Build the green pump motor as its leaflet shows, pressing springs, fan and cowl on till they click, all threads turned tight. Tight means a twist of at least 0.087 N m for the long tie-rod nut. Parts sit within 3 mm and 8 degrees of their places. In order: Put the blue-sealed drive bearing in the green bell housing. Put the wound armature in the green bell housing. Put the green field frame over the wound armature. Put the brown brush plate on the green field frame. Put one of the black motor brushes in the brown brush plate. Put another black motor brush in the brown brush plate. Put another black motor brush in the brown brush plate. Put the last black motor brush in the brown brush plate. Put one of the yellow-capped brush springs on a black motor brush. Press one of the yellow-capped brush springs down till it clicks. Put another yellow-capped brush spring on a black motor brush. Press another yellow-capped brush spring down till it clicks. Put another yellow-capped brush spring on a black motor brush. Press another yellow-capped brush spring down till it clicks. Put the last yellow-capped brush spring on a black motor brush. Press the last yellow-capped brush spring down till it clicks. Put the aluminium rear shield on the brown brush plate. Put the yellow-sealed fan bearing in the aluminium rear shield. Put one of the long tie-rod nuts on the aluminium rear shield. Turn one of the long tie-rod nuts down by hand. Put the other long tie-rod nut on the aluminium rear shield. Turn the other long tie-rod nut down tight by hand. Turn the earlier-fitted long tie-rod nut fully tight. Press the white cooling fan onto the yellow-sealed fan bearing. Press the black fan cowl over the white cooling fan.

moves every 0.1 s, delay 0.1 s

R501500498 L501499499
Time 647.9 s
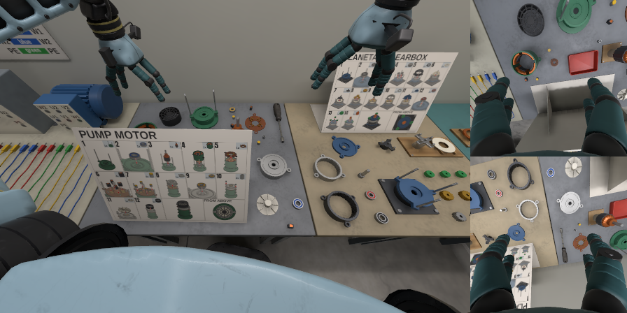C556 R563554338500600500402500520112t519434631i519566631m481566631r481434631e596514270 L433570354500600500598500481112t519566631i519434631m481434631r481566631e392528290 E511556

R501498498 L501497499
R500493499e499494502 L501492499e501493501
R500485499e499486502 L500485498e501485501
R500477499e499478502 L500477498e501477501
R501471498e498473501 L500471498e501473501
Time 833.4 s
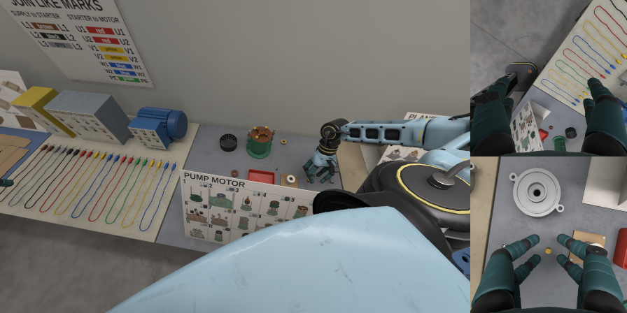C557 R584654323500594466400500500025t518479631i519520631m481521631r481479631e613553291 L375583271500600500457500590112t519566631i519434631m481434631r481566631e377542196 E474557

hold
hold
hold
R499512500
R498524500
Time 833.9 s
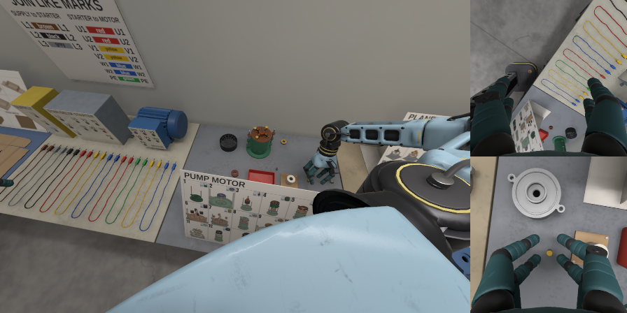C557 R584655322500594466400500501025t518479631i519520631m481521631r481479631e613553291 L375583271500600500457500590112t519566631i519434631m481434631r481566631e377542196 E474557

R499531500
R499528500
R500519500
R500509499
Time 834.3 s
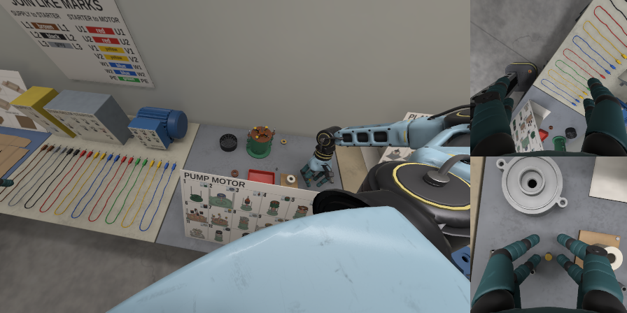C557 R583664323500594465400500501025t518479631i519520631m481521631r481479631e610556297 L375583271500600500457500590112t519566631i519434631m481434631r481566631e377542196 E474557

hold
hold
hold
hold
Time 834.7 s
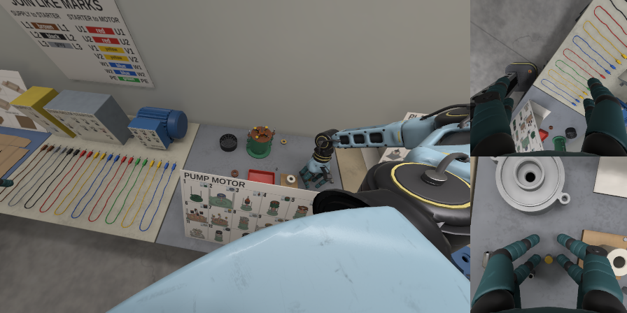C557 R583666323500594466400500501025t518479631i519520631m481521631r481479631e609556299 L375583271500600500457500590112t519566631i519434631m481434631r481566631e377542196 E474557

hold
Rt500505500i500495500m500495500r500506500
hold
Rt500505500i500495500m500495500r500506500
Rt500505500i500495500m500495500r500506500
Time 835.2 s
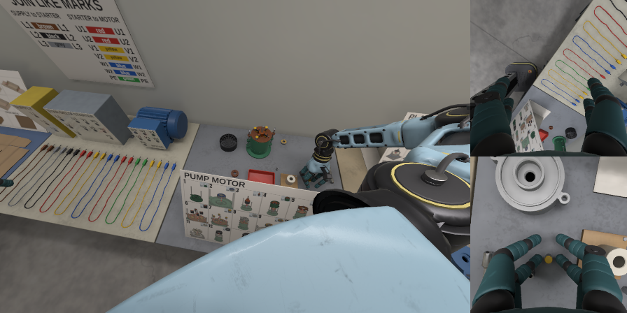C557 R583666323500594466400500501019t518483631i519517631m481518631r481483631e609556298 L375583271500600500457500590112t519566631i519434631m481434631r481566631e377542196 E474557

Rt500505500i500495500m500495500r500506500
Rt500505500i500495500m500495500r500506500
Rt500505500i500495500m500499500r500501500
Rt500505500i500495500m500500499
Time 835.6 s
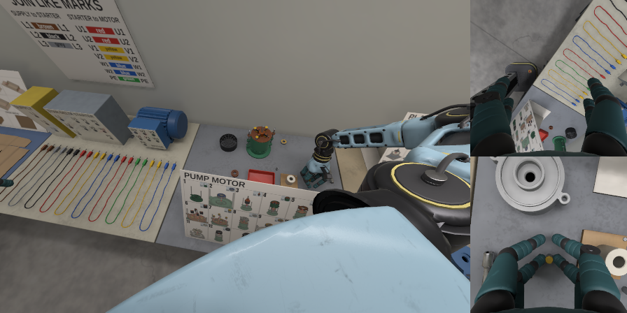C557 R583666323500594466400500501007t518489631i519512631m481514632r481488632e609556298 L375583271500600500457500590112t519566631i519434631m481434631r481566631e377542196 E474557

Rt500505500i500495500m500500499
Rt500501500i500499500m500497499r500504499
R500498499t500502499i500495498m500492498r500509497
R500487500t500506496i500490494m500487495r500514494
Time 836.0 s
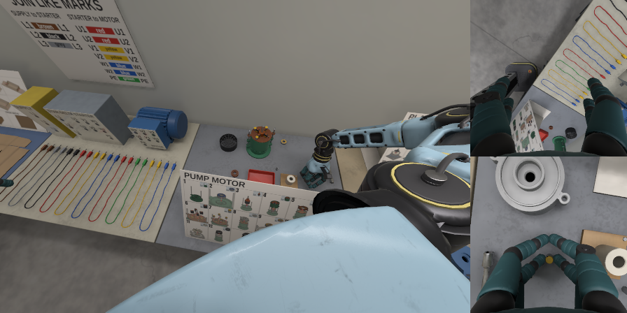C557 R583666323500594466400500501000t518493631i519508632m481514631r481488632e609556298 L375583271500600500457500590112t519566631i519434631m481434631r481566631e377542196 E474557

R498474501500499501500t500509495i500485492m500482492r500518491
R493460507500495500500t500502498i500495497m500491497r500509496
R485451515500489500500t501500500i500498499m500494498r500506498
R476450524500481500500i500499499
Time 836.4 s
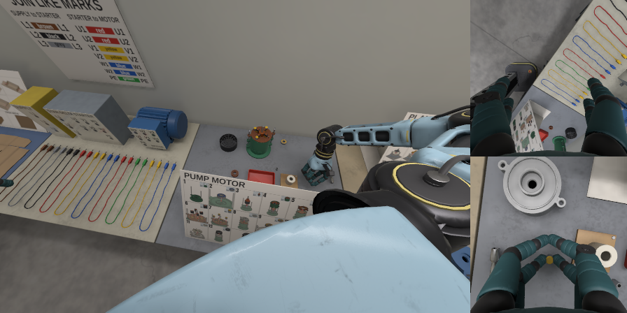C557 R583659323500594466400500499000t518494630i519506630m481513631r481490631e611554295 L375583271500600500457500590112t519566631i519434631m481434631r481566631e377542196 E474557

R468453531500474500500t500501500m500494498r500506498
R462460535500468500500i500498499
R459465538500465500500i500497499
R456470539500463500500
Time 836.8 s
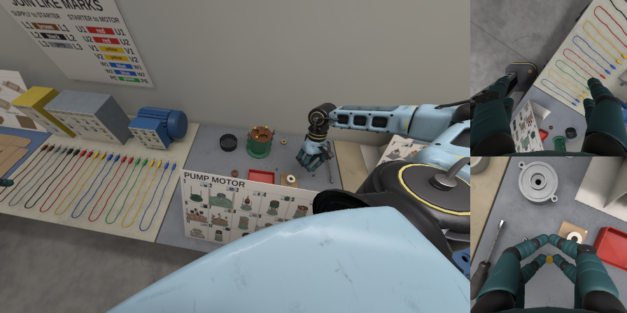C557 R573643333509594468404500473000t519493630i519507630m481514631r481489632e609554298 L375583271500600500457500590112t519566631i519434631m481434631r481566631e377542196 E474557

R455473539500463500500e465501542
R454475539500464499500e460498542
R455476540500467499500
R456477540500472500500
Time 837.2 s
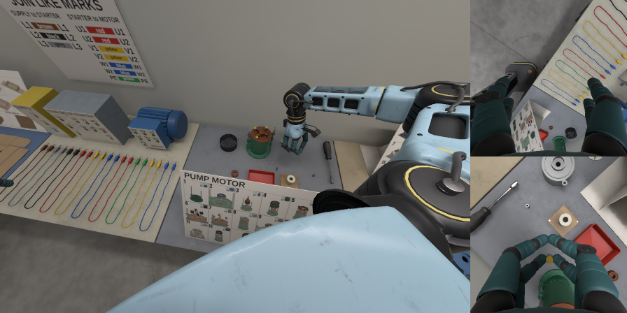C557 R559634347522594474424500435000t518493630i519507630m481514631r481489632e598555312 L375583271500600500457500590112t519566631i519434631m481434631r481566631e378542195 E474557

R459479539501479500500
R466483532501487500500
R475488524
R486493514
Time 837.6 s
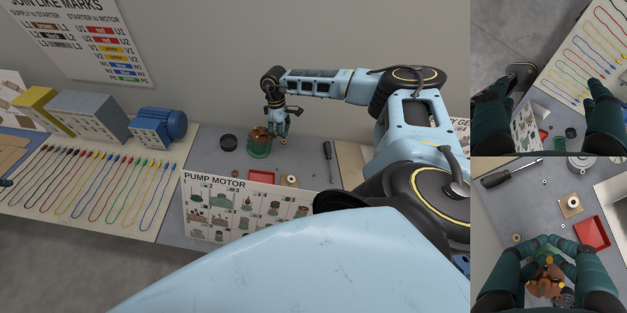C557 R545626361529594481445500416000t518493630i519507630m481514631r481489632e585554322 L376583271500600500457500590112t519566631i519434631m481434631r481566631e378542195 E474557

hold
R499499501
hold
hold
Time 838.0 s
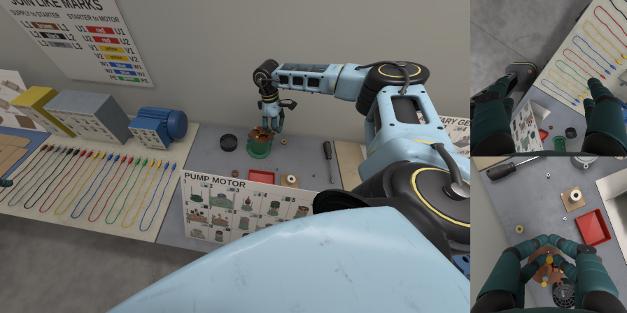C557 R541625365530594482447500415000t518493630i519507630m481514631r481489632e580553325 L376583271500600500457500590112t519566631i519434631m481434631r481566631e378542195 E474557

hold
R501509500
R501519500
R502524500
